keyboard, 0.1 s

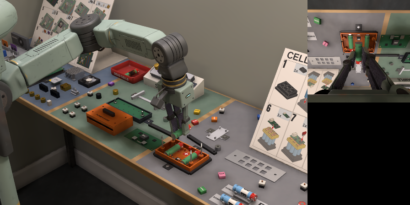R 40 752 1195, 10 99 10, -71 0 70, 17. Base. Camera 856, -2 49 87, 100 5 0

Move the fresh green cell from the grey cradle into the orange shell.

> f1 x10
